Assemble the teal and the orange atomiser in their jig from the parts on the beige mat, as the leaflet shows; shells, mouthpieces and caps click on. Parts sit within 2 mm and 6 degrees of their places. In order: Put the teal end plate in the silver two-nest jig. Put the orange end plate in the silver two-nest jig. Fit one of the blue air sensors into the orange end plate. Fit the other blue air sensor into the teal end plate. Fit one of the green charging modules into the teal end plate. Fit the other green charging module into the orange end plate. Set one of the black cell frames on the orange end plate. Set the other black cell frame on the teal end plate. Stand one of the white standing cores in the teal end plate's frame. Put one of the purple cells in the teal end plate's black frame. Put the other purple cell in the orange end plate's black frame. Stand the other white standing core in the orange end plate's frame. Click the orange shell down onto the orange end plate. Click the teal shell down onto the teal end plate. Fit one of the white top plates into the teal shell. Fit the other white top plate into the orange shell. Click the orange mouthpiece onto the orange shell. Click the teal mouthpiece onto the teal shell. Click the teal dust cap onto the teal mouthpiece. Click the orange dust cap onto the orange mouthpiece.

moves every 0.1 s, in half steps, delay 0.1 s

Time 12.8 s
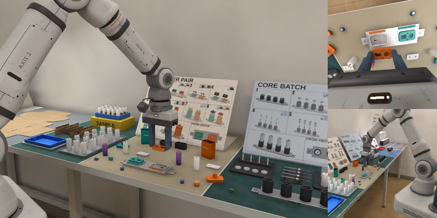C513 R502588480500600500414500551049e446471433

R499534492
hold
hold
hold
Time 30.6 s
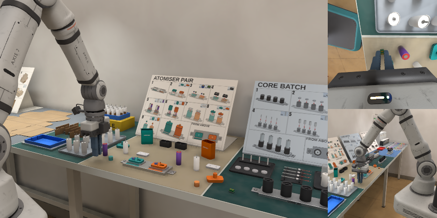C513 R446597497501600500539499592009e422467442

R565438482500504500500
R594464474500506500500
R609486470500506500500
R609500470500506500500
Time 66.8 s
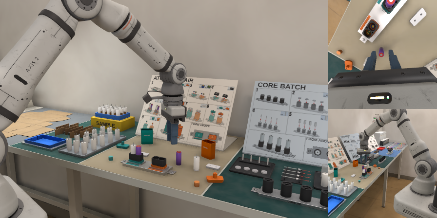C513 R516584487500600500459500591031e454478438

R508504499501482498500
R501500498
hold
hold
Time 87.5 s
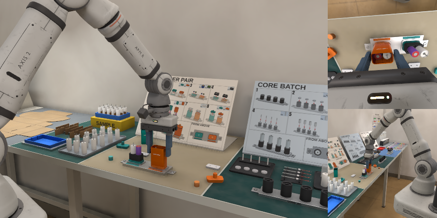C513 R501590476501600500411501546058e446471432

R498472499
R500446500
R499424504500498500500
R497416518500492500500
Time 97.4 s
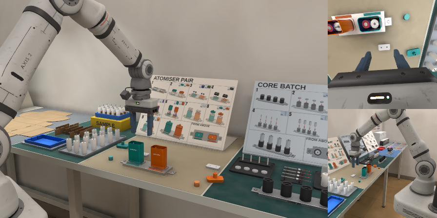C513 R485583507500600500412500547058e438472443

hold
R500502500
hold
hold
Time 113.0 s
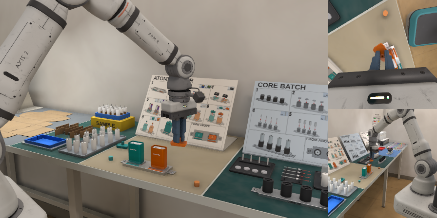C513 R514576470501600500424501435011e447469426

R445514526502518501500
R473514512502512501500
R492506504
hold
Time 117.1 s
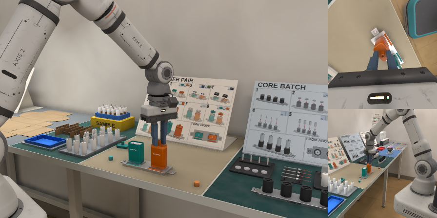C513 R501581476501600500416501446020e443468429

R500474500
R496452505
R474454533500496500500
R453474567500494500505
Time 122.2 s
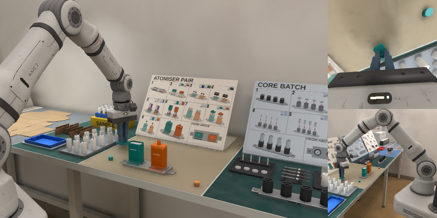C513 R465595531500600501424501435011e432483461

R527424435500506500500
R534446413500508500500
R541464401499510502500
R544474397497510500500
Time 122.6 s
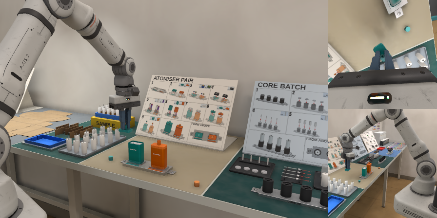C513 R470579517501600501421501439011e431472447

R542482396498508499500
R541488401498506499500
R535502418498506499500
R524516443498506499500
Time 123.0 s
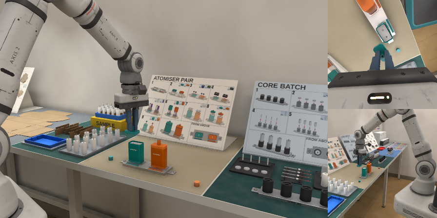C513 R480575493501600501417501444011e431464431

R512514471
hold
R500500500
hold
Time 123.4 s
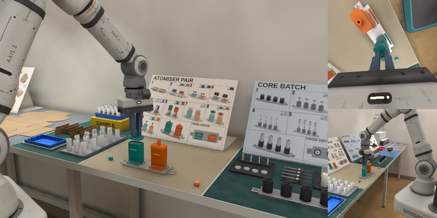C513 R482577487501600500416501446011e432464430

R500502500
R500510500
R500518500
R500518500502500501500
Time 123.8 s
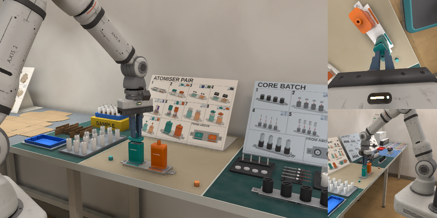C513 R482579487501600500416501446011e433465431

R500514500
R498508499
hold
hold
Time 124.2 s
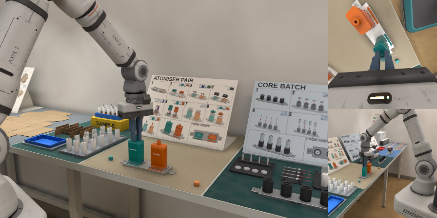C513 R482581487501600501416501446011e433465432

R500512500
R500522500
R500530500
R500538500
hold
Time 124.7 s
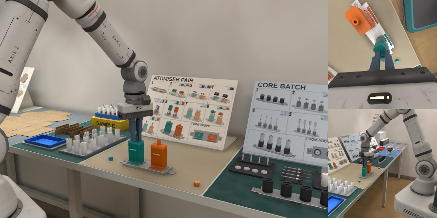C513 R482581487501600501416501446011e434465432

R500538500
hold
hold
R500518500
R500502500
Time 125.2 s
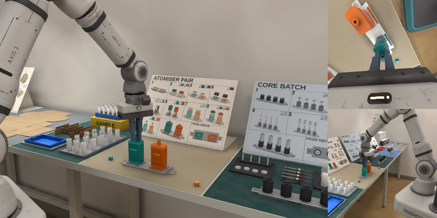C513 R482581487501600501416501446011e434465432

R500496500
R500494500
hold
R500496500
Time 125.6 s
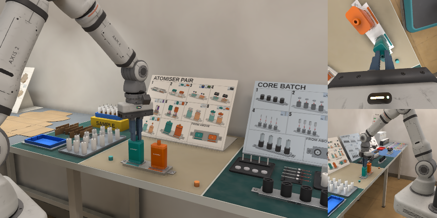C513 R482581487501600501416501446011e433465431

hold
hold
hold
R500502500
R500504500500500500510
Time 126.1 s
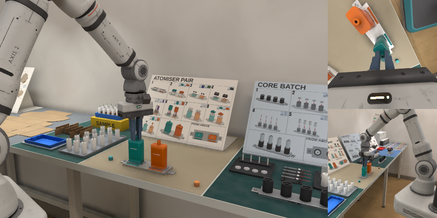C513 R482581487501600501416501446011e433465431

R500504500500500500509
hold
hold
R500496500
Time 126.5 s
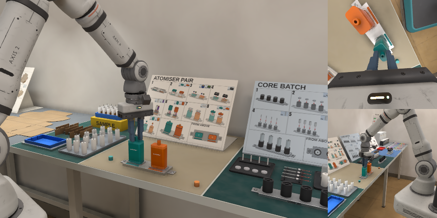C513 R482581487501600501416501446020e433465432

R500468500
R493442502
R462448514500502500500
R428474531500502500509
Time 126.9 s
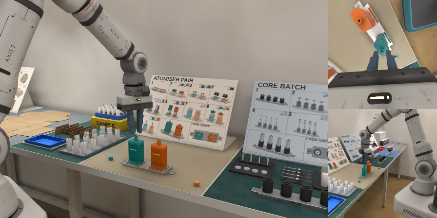C513 R479572488501600501416501446020e429462428

R407516539
R404550540499502502500
R427566529
R455564519
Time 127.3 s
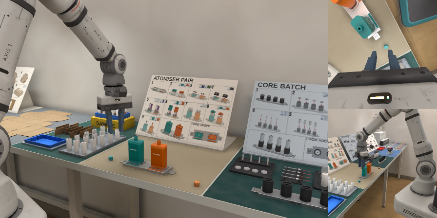C513 R461578496501600500415501447029e424462431

R482540507
R494514501
R500500500
hold
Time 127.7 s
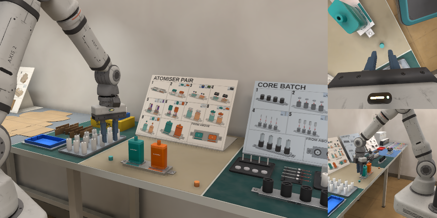C513 R458586498500600500415500447029e425465437

hold
hold
R500520500
R502542501
R500558503
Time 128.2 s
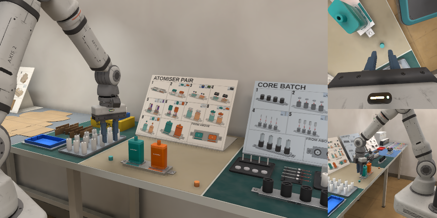C513 R458588498500600500415500447029e426466439

R500562503
R500556500
R500542500
R500522500
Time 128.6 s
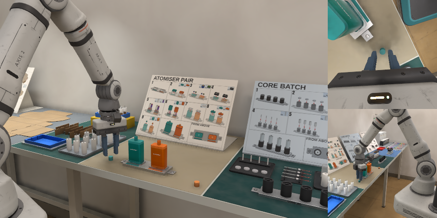C513 R458600498500600500415500447029e429470445

R500508500
hold
hold
R500500500500502500481
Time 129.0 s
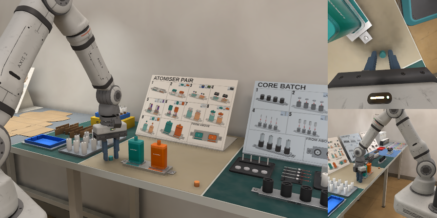C513 R458603498500600500415500447029e430472447

hold
hold
hold
hold
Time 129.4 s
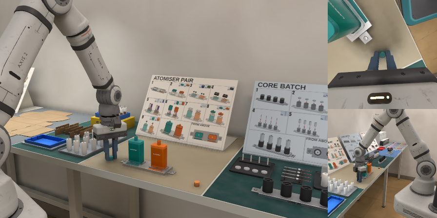C513 R458603498500600500415500448016e430472447

hold
hold
R498500499500500500494
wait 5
R500472500
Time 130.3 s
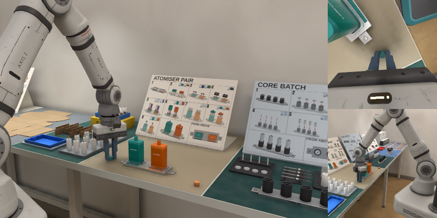C513 R458603498500600500415500448015e430472447

R500440500
R501408498
R505392496
R526392490
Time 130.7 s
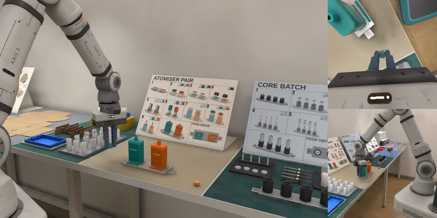C513 R458585498500600501415500448015e425465437

R550406478
R578440467
R595474459
R586504463
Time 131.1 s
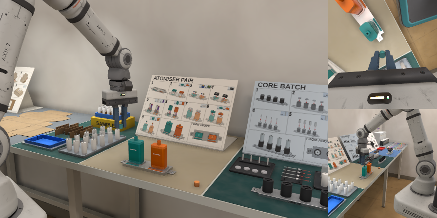C513 R473571491499600501415500448015e427462428

R562520475
R531518486
hold
hold
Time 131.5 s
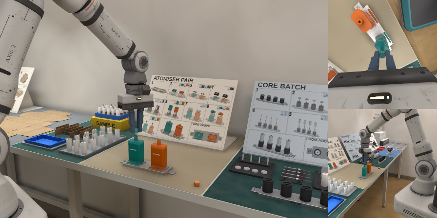C513 R482574487500600500415500448015e431463429

hold
hold
hold
R500510500
R500520500
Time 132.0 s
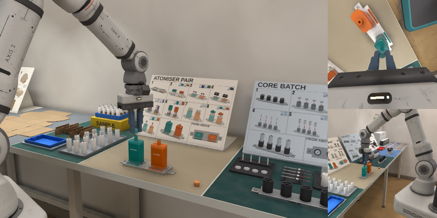C513 R482574487500600500415500448015e431463429

R500524500
R500518500
R500510500
hold
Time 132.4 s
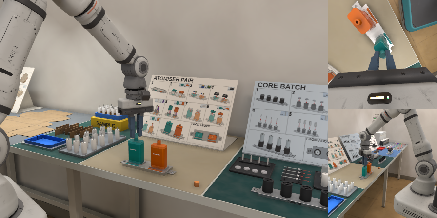C513 R482578487500600500415500448015e433464431

hold
hold
R500508500
R500518500
R500522500
